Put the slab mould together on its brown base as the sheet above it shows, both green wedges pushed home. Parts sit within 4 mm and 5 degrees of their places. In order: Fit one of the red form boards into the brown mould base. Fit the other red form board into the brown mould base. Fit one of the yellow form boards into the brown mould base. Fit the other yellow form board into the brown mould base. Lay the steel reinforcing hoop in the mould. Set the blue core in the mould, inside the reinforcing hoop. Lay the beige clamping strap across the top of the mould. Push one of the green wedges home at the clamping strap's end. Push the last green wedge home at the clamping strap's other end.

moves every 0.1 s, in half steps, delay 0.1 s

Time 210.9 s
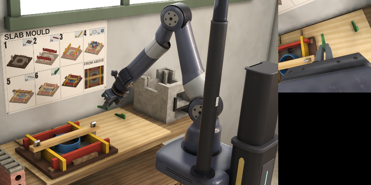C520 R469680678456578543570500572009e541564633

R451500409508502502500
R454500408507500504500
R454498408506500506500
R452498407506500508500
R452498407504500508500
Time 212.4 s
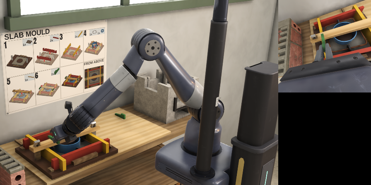C520 R429685600448568552571500571009e515582593

R474526475
R480528496
R488520505
hold
hold
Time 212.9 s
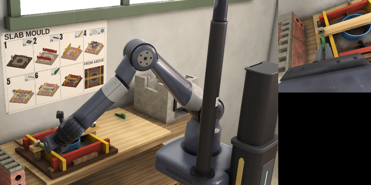C520 R423691596447567552570500571009e509590588

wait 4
R501498503
hold
hold
R497498503499502497500
R491498508495502496500
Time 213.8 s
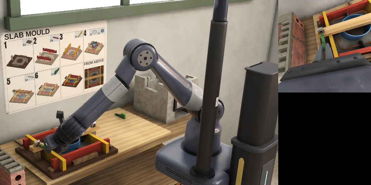C520 R423691596447568552570500571009e509590588

R486498510
R488498511499500497500
R490500512
R493500510
R496500507
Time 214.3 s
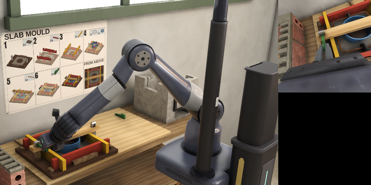C520 R420691598450570551571500571009e507591590

hold
hold
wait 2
R495498509
R486500517
R483500520502500501500
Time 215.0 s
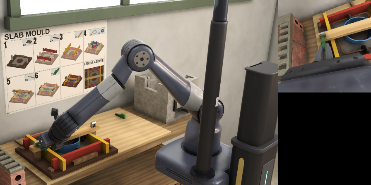C520 R418691600449570551571500571009e506591591

R484500518
R487498515
R489498513
R492498512
R493500510
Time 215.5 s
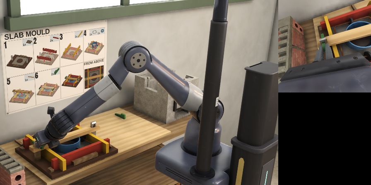C520 R414691604449569551571499571009e504593593

hold
R499498502
hold
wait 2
R502498501500498500517
hold
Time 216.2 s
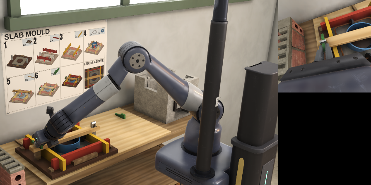C520 R413691605449569551571500571009e503594594

hold
hold
R502498501
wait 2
R508476494
R516454488
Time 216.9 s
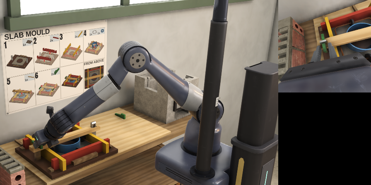C520 R413691605449569551570499571026e504594594

R522444490499500502500
R525446500
R531458520
R538470546499500497500
R547478570
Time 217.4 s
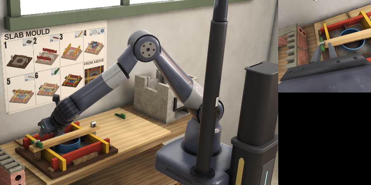C520 R420678606448569550570500571026e512584596

R554480582499502497503
R558484590497502497500
R559490590497500497500
R558496588497500495500
R559500590497502495500
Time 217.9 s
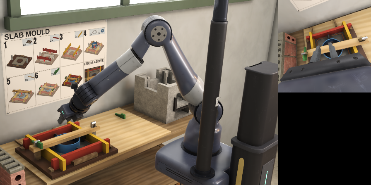C520 R434674629451572549570500571029e522573607

R559506590495502494500
R560512588495500494500
R558512588495500494500
R558512588494500494500
R558512588494500494500
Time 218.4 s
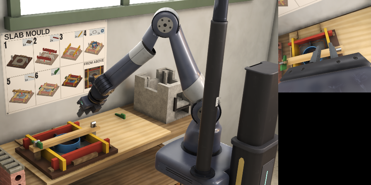C520 R450677654455576546570499571029e531568619

R558514588495500496503
R558514588494500498500
R558514588494500498500
R556512587496500499500
R556514587497500501500
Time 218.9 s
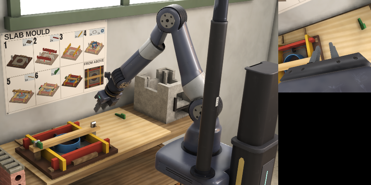C520 R465681678457580541570501571032e537566631

R558518590
R556522589501500503500
R552524586501500504500
R552530586503502503500
R552534586506502502500
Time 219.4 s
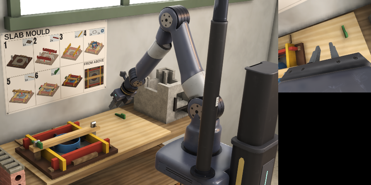C520 R479686700454579541570503572032e540569646

R549536583508504502500
R545536575508504502500
R537532562506504500500
R522530543504502499500
R505526523
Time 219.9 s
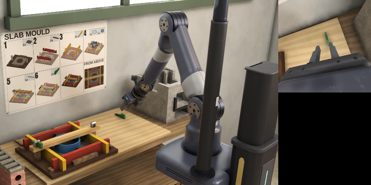C520 R492698722455576546572501570032e541577662

R499516508
hold
R500498500
hold
hold
hold
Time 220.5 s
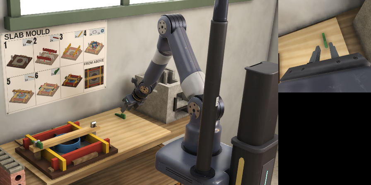C520 R492701724455576547572500570032e540580666

hold
hold
R501498498
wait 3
R496514507501498503500
R491528514
R491536516501498503500
R490534512
R491530508
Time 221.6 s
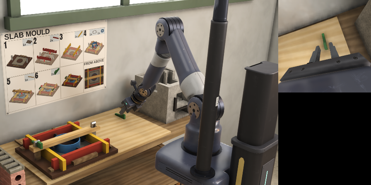C520 R490706726453575546571501571032e537584670

R494524506
R497514503
hold
hold
R503498499500500500468
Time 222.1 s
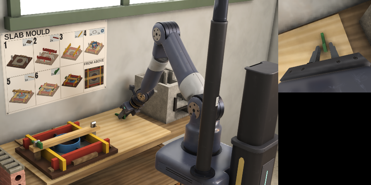C520 R488711728453575547571501571032e535589673

hold
hold
hold
hold
hold
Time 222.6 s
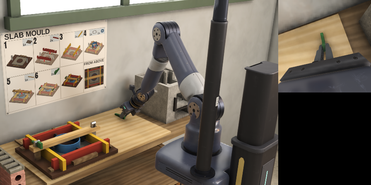C520 R488711728453575547571501571009e535589673

hold
hold
R501474498
R501446496
R498422480
R496412461
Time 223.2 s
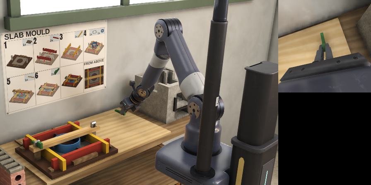C520 R488704727453575547571501571009e537585670

R493412441498500499500
R493420431
R491436422497500497500
R489450415
R487468410497498497500
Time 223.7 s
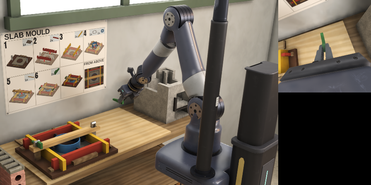C520 R486683709454576546571501570009e544569650

R488484406495500494500
R486496405
R487502403499500497500
R485502403503502499500
R483502400
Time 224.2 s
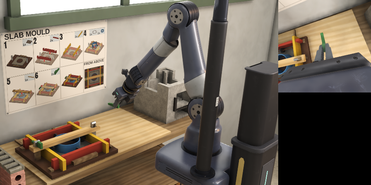C520 R482679684457579544571499571009e547562634

R483504396503500503500
R483508396505500506500
R482516398502498507500
R481524402502498507500
R482530423500498506500
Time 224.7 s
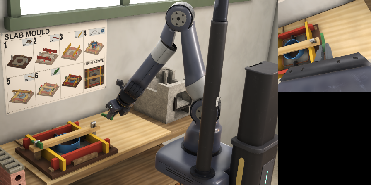C520 R477682655455576546571499571009e543562622

R484532445499498504500
R485532474
R487530496
R492520504
hold
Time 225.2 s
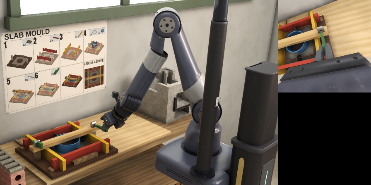C520 R473691645453575546570500571009e531567617

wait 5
R501500503
hold
hold
hold
R496500505500502500500
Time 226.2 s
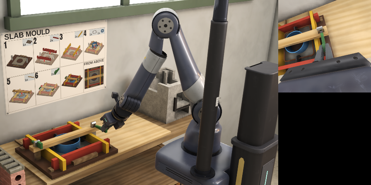C520 R472691645453575546570501571009e530568617

R491500508499502497500
R491500510
R490500512
R490500512
R493500510
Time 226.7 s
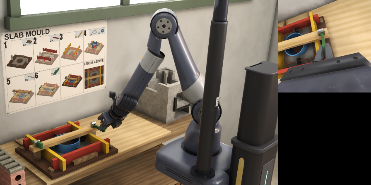C520 R470691648454576546571500571009e529568618

R496498507
hold
hold
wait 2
R495500509
R486500517
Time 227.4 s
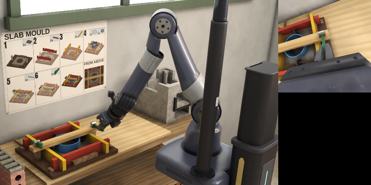C520 R469691649454576546571500571009e529569619

R483500520503500499500
R484500518
R487500515
R489498513
R490498512
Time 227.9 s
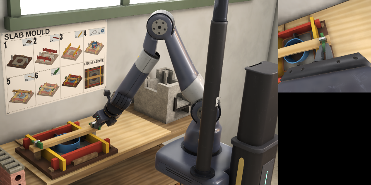C520 R464692653454576547571499571009e526570621

R493500510
hold
hold
R502498501
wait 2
R502498501500500500517
hold
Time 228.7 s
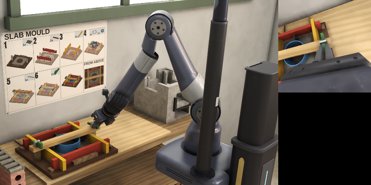C520 R462692655454576547571499571009e526571622

hold
hold
hold
hold
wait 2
R508478494
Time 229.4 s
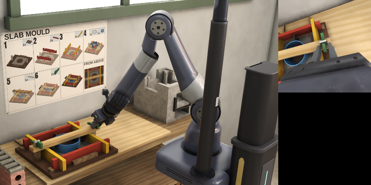C520 R462692655454576547571499571026e526571622

R514454488
R521436479
R530430472
R542430461
R553434452
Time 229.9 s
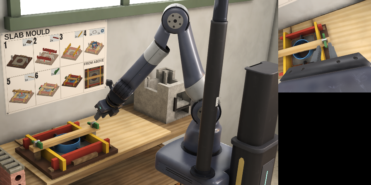C520 R468677649454575547570499571026e539563619

R554440450
R551444453
R539458464
R526472477
R512488489
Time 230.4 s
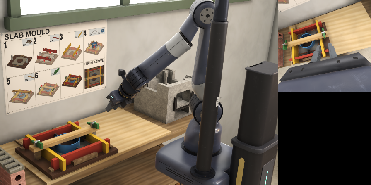C520 R480663637454575547570499571026e564557615

hold
R499500502
hold
hold
hold
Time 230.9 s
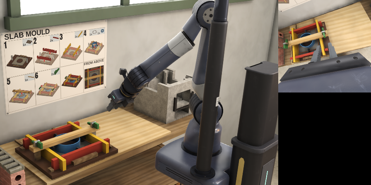C520 R481662636454575547570499571026e567557615

hold
hold
hold
hold
hold
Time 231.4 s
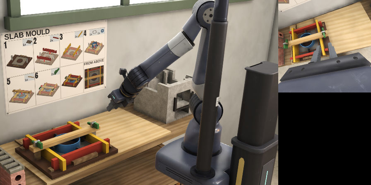C520 R481662636454575547570499571026e567557615

done
